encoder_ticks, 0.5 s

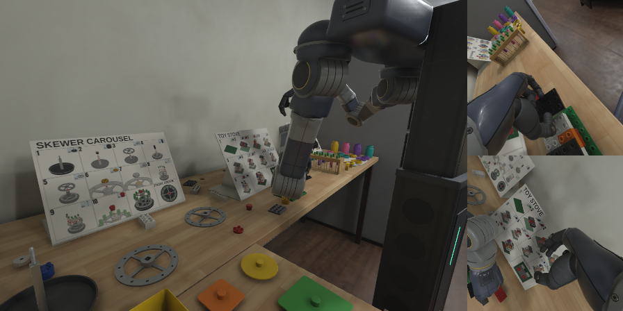R joints 36 74 -49 106 75 -97 10, 456 -96 353, 0 0 -100, 68 74 0, 38, tips 15 20 125, 24 73 126, 6 73 126, -10 40 66, -22 39 59. L joints -11 18 -31 95 31 -80 -34, 360 -102 73, 0 1 -100, -17 99 1, 20, tips 17 -22 107, 17 -70 108, 6 -45 63, -10 -41 56, -22 -42 51. Torso joints 631. Base. Camera -285 678 373, 83 -52 -21, -53 -85 2
2458,2891,1488,3259,2896,947,2167,38,15,20,125,24,73,126,6,73,126,-10,40,66,-22,39,59,1925,2253,1695,3127,2397,1141,1658,20,17,-22,107,17,-70,108,6,-45,63,-10,-41,56,-22,-42,51,631,0,0,2048

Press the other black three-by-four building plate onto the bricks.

2458,2891,1488,3258,2896,947,2167,38,15,20,125,24,73,126,6,73,126,-10,41,65,-21,39,58,1992,2200,1726,3164,2395,1116,1601,5,17,-30,104,18,-62,105,6,-45,62,-10,-42,56,-21,-42,51,631,0,0,2048
